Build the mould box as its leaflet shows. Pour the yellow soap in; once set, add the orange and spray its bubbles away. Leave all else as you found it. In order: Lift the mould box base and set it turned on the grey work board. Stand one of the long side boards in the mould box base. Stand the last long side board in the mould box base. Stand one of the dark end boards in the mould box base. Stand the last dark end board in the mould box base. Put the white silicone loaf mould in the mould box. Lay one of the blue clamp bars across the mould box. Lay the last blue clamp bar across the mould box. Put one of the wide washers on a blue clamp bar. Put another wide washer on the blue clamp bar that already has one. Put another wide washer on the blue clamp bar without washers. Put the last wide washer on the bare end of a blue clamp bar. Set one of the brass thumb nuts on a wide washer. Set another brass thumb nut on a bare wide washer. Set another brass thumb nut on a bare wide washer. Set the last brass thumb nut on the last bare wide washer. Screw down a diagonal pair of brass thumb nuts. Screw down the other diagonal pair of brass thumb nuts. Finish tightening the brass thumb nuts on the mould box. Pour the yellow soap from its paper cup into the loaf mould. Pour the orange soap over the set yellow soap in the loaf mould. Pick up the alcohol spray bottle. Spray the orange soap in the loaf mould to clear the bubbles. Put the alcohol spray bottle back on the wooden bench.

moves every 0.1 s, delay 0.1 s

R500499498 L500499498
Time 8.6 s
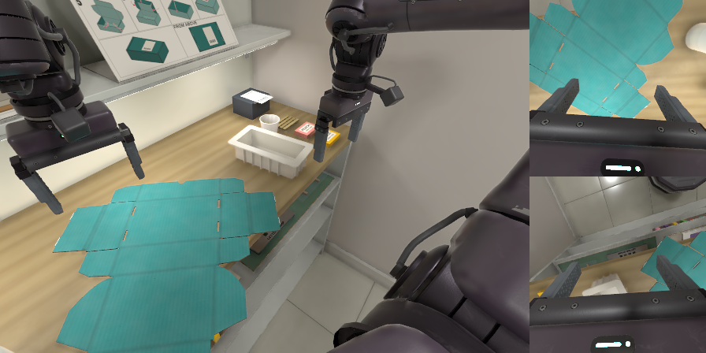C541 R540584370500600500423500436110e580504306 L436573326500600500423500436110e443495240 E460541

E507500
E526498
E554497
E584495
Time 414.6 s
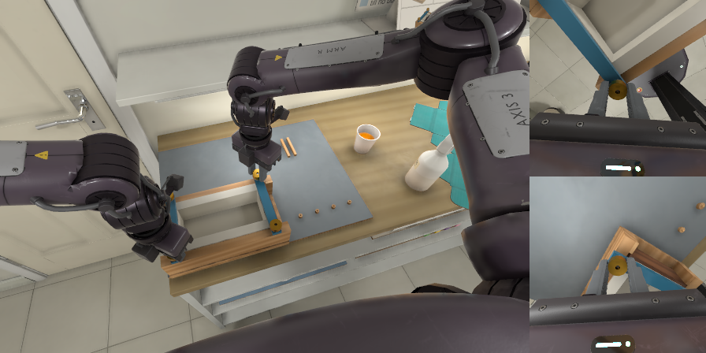C554 R496638351500600499572499430026e560541326 L452638299500600500587500451025e394532273 E484554

R501500500501554500500e498498500 L500499499500550499500
R501500500501554500500e497498500 L500499499499549499500
R501500499501554499500 L500499499499549499500
R502500499501554499500e499500500 L500499499499550499500
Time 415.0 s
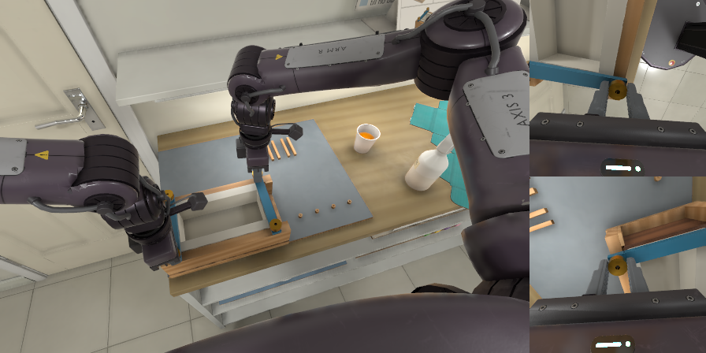C554 R496638352500600499498499400026e560541326 L452638299500600500530500405025e396527273 E484554

R502500499501554499500e498498500 L500499500499550500500
R501500499501554499500e498498500 L500499500500550500500
R501500499501551499500 L500499500500548500500
R501500499501539499500 L500499500500536500500
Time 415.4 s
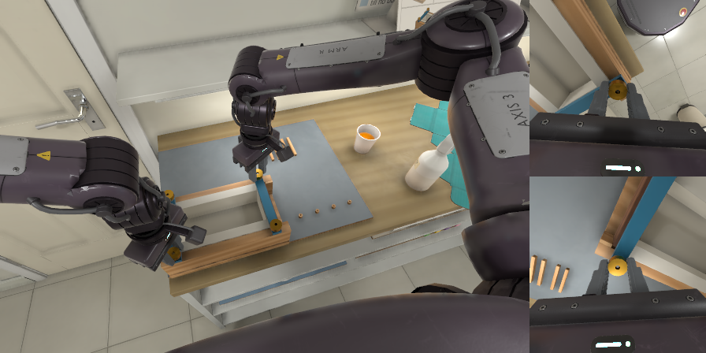C554 R496638352500600499426499433026e560542326 L452638299500600500456500410025e399523273 E484554

R501500499500526499500 L500499500500524500500
R501500499500521499500 L500499500500519500500e506494502
R500499499500498500500 L500499499500499500500
hold
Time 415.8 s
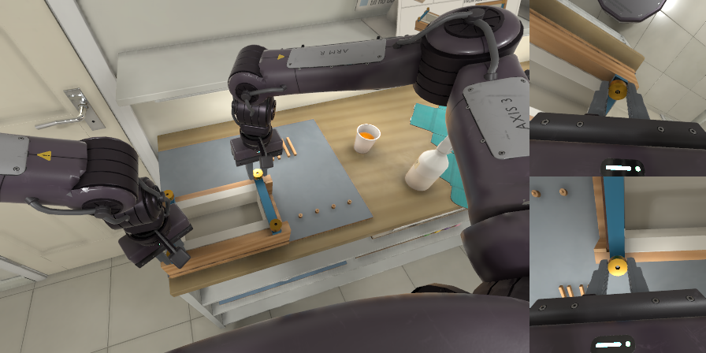C554 R496638352500600500405500470026e561544327 L452638299500600500424500435025e401521274 E484554

R500499498500496500500
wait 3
L500499499500500500500
hold
hold
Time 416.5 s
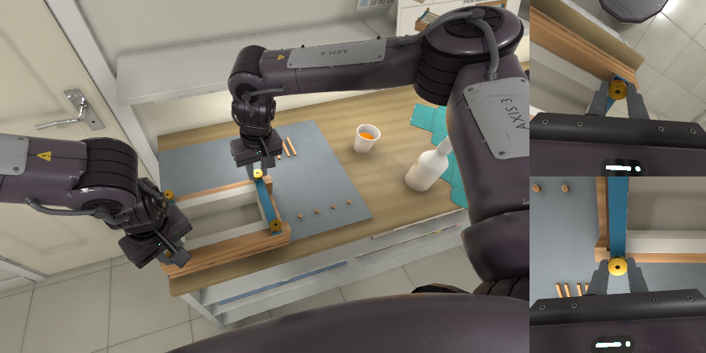C554 R496638352500600500407500462025e561544326 L452638299500600500428500431025e400521273 E484554

hold
L500499499500500500514
hold
hold
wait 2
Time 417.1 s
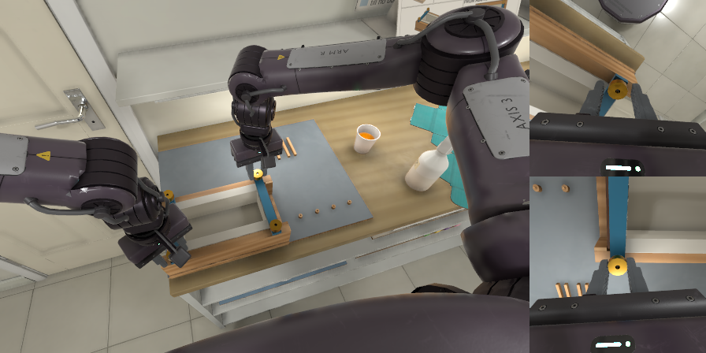C554 R496638351500600500407500462025e561544326 L452638299500600500428500431039e400521273 E484554

hold
L501500498500477500500
L501500499500456500500
L499500499500451501500
L500500498500451501500
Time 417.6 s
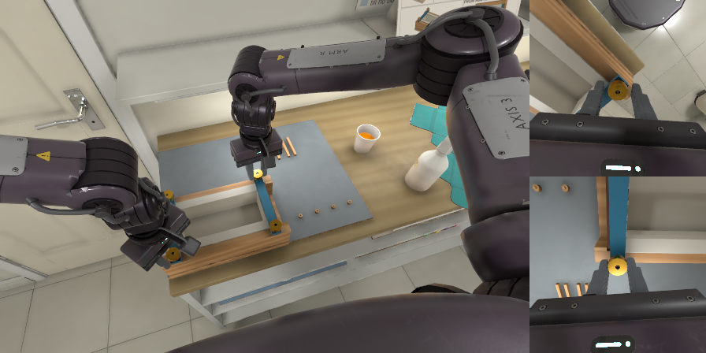C554 R496638351500600500408500462025e561544326 L452638299500600500454500411039e399523273 E484554

L501499498501451500500e496509500
L500499499501451500500
L500499499500451500500
L500500498500451500500
